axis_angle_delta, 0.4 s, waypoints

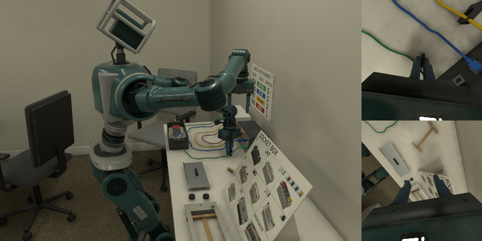R 431 -292 336, 0 0 -100, 87 -50 0, 58. L 535 -41 28, 0 -1 -100, 99 13 0, 9. Base. Camera -199 -1340 728, 32 88 -34, 94 -35 -3

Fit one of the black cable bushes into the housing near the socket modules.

right position: 0.0 0.0 0.0
left position: 0.0 0.1 2.5; rotation: -0.09 -0.37 0.92 0.1; gripper: 0.0
base: 0.0 0.0 0.0
